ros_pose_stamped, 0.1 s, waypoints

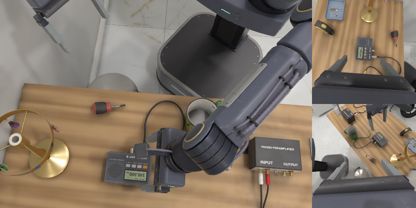R 611 -79 279, 1 56 -83, 100 1 2, 106. L 725 198 139, 27 -37 -89, -82 -58 -1, 102. Camera 803 275 815, -28 -22 -94, -64 77 1
right_pose: {position: {x: 0.6107, y: -0.0785, z: 0.2787}, orientation: {x: -0.672, y: -0.681, z: -0.213, w: 0.201}}
right_gripper: {position: 0.1058}
left_pose: {position: {x: 0.7247, y: 0.1979, z: 0.1392}, orientation: {x: 0.862, y: -0.448, z: 0.212, w: 0.105}}
left_gripper: {position: 0.1016}

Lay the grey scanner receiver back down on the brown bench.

finished: true
